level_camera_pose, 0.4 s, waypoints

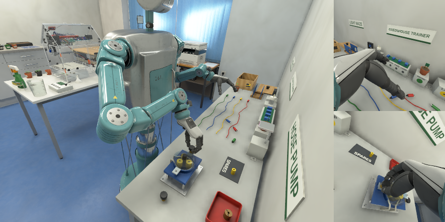R 125 465 511, 1 100 0, 60 0 -80, 19, tips 15 29 124, 24 64 125, 6 63 125. L 403 372 933, 33 63 -70, -93 11 -34, 96, tips 15 12 123, 21 -106 124, 4 -106 125. Base. Camera 575, 2 49 87, 100 -4 0
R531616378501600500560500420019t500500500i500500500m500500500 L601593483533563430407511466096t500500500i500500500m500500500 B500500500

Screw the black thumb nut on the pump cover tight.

R531616378500600500539500408024t499499500i501502500m500502500
